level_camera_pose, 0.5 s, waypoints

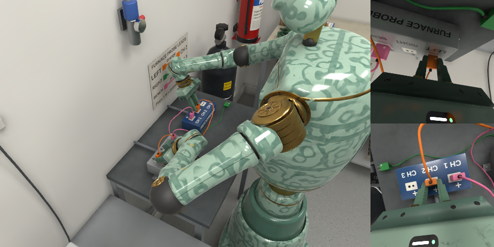R 36 853 1030, 39 89 -22, -48 -1 -88, 24. L -110 853 725, -61 72 32, -47 0 -88, 24. Base. Camera 1708, -1 68 73, 100 2 0
R509713508539589478452499412024 L473713431439572532453500412024 B500500500

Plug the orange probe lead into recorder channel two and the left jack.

R509713508540589478453499412044 L473713431438572532454500411044
